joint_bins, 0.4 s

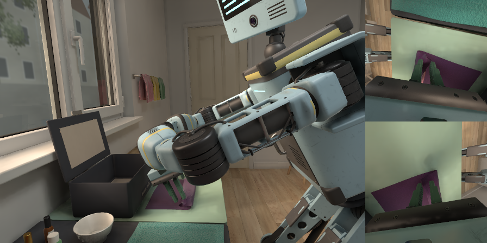R joints 91 22 -78 83 86 -101 -29, 453 -101 34, -40 -1 -92, -92 0 40, 18. L joints 93 23 -82 84 89 -98 -29, 450 103 36, -40 0 -92, 92 0 -40, 19. Torso joints 408. Base. Camera 332 792 389, 13 -98 -14, -99 -13 -5

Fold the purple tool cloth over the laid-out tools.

129 130 128 134 120 134 129 52 129 130 128 135 119 134 132 50 128 128 128 128
